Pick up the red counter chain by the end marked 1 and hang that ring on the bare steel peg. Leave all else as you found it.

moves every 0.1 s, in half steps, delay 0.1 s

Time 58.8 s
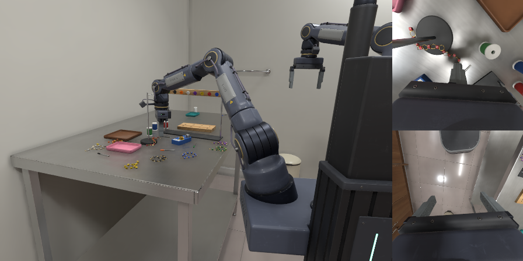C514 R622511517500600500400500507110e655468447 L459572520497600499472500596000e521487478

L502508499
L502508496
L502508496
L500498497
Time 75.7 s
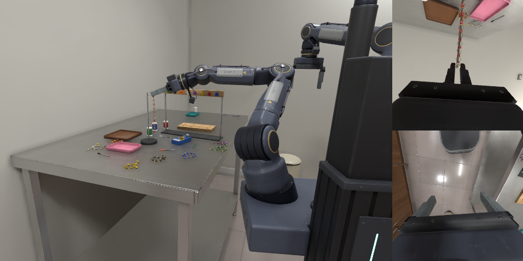C514 R622511517500600500400500507110e655468447 L451520503407536500500500400011e583499486

L489502498
L494502499
L499500498
hold
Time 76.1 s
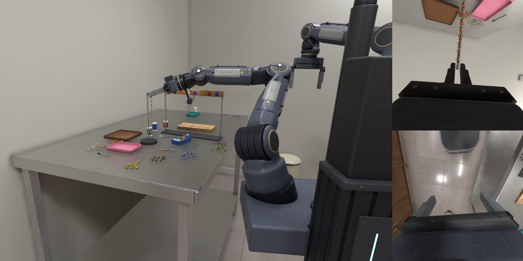C514 R622511517500600500400500507110e655468447 L449521503407536500500500400011e581498487

hold
hold
hold
hold
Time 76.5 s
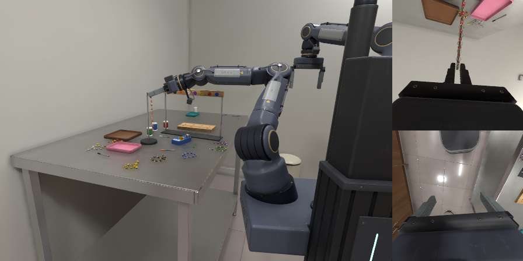C514 R622511517500600500400500507110e655468447 L449520503407536500500500400011e581498487

hold
hold
hold
hold
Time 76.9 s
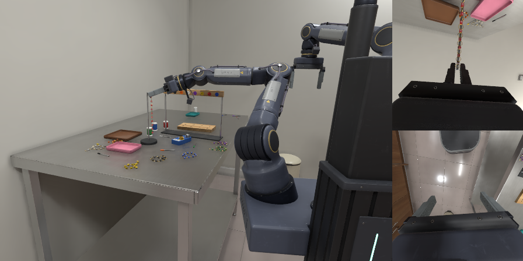C514 R622511517500600500400500507110e655468447 L449521503407536500500500400011e581498487

hold
hold
hold
hold
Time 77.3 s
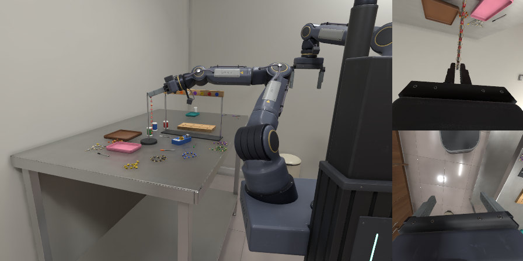C514 R622511517500600500400500507110e655468447 L449521503407536500500500400011e581498487

hold
hold
hold
hold
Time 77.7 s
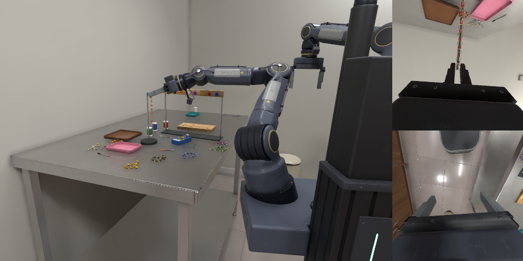C514 R622511517500600500400500507110e655468447 L449521503407536500500500400011e581498487

hold
hold
hold
hold
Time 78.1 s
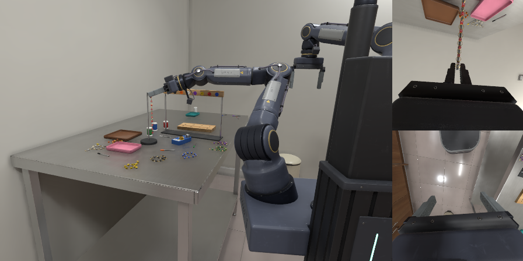C514 R622511517500600500400500507110e655468447 L449521503407536500500500400011e581498487

hold
hold
hold
hold
